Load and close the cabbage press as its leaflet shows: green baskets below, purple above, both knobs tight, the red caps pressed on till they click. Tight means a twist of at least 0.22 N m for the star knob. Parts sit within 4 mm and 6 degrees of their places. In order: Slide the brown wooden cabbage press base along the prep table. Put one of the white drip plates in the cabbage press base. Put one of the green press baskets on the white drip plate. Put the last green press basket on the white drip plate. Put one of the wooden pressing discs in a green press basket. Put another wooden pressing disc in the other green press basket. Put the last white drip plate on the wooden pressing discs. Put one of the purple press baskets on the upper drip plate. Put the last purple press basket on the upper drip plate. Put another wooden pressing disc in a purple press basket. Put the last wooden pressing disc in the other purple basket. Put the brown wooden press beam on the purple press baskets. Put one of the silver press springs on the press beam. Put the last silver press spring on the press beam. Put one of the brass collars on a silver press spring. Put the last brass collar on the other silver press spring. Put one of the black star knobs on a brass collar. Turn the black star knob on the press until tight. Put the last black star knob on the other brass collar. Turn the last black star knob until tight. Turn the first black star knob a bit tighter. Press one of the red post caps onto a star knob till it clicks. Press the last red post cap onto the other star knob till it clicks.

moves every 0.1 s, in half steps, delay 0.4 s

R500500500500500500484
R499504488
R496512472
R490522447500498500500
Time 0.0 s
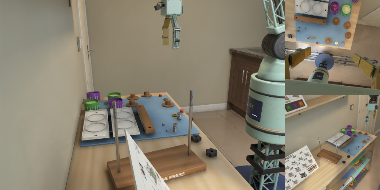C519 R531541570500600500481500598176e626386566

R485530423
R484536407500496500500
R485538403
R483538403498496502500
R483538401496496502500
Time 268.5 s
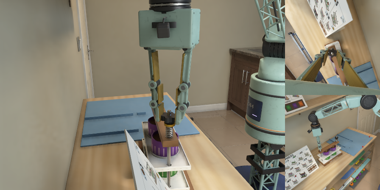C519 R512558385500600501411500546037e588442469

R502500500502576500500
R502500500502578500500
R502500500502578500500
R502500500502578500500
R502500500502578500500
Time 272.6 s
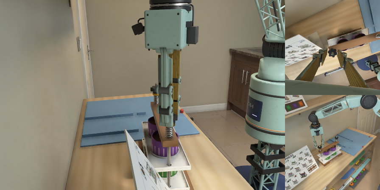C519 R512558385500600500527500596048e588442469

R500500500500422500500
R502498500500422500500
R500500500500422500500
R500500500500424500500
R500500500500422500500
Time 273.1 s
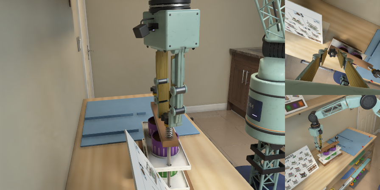C519 R512558385501600501453500589048e588442469

R500500500500422500500
R500498500500422500500
R500500500500424498500
R500502500500424498500
R500500500500422500500
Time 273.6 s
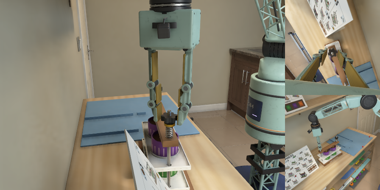C519 R512558385500600501405500532048e588442469

R500500500498422500500
R500500500498422500500
R500500500500424500500
R500498500500422500500
R500500500500422500500
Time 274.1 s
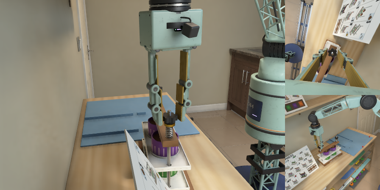C519 R512558385500600501409501458048e588442469

R500500500500424500500
R500500500500430500500
R500500500500442500500
R500500500500468498500
hold
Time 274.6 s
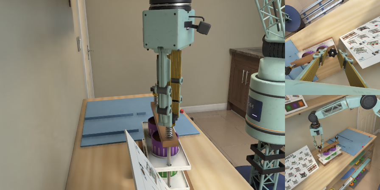C519 R512558385500600501464501407048e588442469

R498502500500500500500
hold
hold
R500500500500500500483
hold
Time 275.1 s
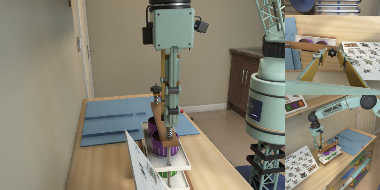C519 R512558385501600501505501400048e588442469

hold
hold
hold
hold
R500500500500508500500
R500500500500530500500
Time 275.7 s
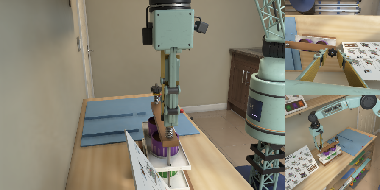C519 R512558385501600501505501400037e588442469

R500500500500554500500
R502500500500568500500
R502500500500576500500
R500500500500578502500
R500500500500578502500
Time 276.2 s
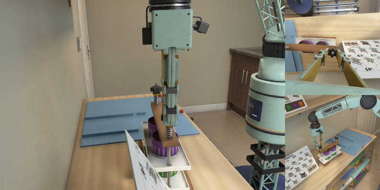C519 R512558385501600501495501400037e588442469

R500500500500576500500
R500500500500578500500
R500500500500578500500
R502500500500578500500
R500500500500578500500
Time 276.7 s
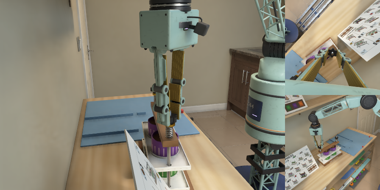C519 R512558385500600501430501428037e588442469

R500500500502578500500
R500500500502578500500
R500500500500576500500
R500500500500578500500
R500500500500578500500
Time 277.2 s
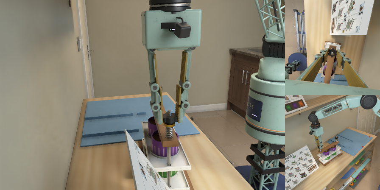C519 R512558385501600500400501496037e588442469

R500500500500578502500
R500500500502578502500
R500500500502578500500
R500500500502576500500
R500500500502578502500
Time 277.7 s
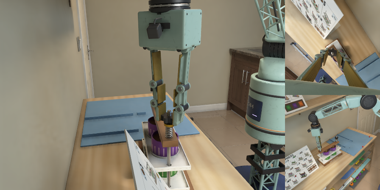C519 R512558385501600500425500566037e588442469

R502500500502578502500
R500500500502578500500
R500500500500578500500
R500500500500578500500
R500500500502576500500
